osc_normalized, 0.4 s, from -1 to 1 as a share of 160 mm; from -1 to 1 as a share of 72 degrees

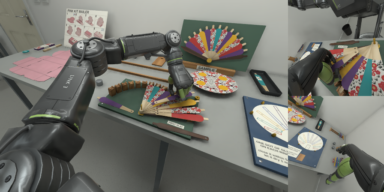R 440 -386 1162, 0 0 -100, 100 0 0, 96, tips 15 -12 123, 21 106 124, 4 106 125, -13 107 122, -28 104 102. L 491 176 905, -1 -3 -100, 55 84 -3, 11, tips 18 -28 106, 18 -63 108, 7 -44 70, -9 -41 62, -21 -40 56. Base. Head 35 40. Camera 91 48 1253, 63 45 -64, 58 -82 0

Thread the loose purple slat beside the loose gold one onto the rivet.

[0.000, 0.000, 0.000, 0.000, 0.000, 0.000, -1.00, 0.000, 0.000, 0.000, 0.000, 0.000, 0.000, 0.000, 0.000, 0.000, 0.000, 0.000, 0.000, 0.000, 0.000, 0.000, 0.000, 0.001, 0.053, 0.000, 0.000, 0.000, 0.83, 0.000, 0.000, 0.000, 0.000, 0.000, 0.000, 0.000, 0.000, 0.000, 0.000, 0.000, 0.000, 0.000, 0.000, 0.000, 0.000, 0.000, 0.000, 0.000, 0.000]
